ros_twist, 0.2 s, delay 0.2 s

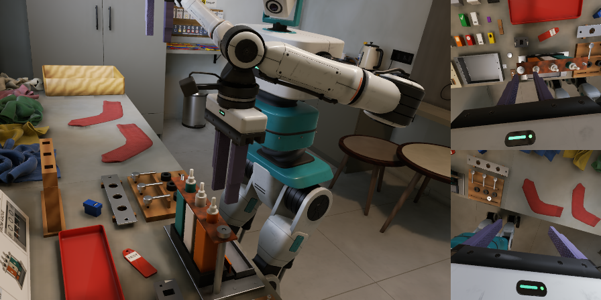R 330 -282 1194, 0 0 -100, 0 -100 0, 128. L 486 393 1018, 0 -1 -100, -7 -100 1, 40. Base. Camera 845 884 1362, -53 -75 -40, -84 54 10

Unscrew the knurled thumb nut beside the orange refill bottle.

right_twist: {linear: {x: 0.000, y: 0.000, z: 0.000}, angular: {x: 0.00, y: 0.00, z: 0.00}}
right_gripper: {position: 0.128}
left_twist: {linear: {x: -0.001, y: 0.006, z: -0.141}, angular: {x: -0.01, y: 0.01, z: -0.03}}
left_gripper: {position: 0.040}
cmd_vel: {linear: {x: 0.000, y: 0.000}, angular: {z: 0.00}}
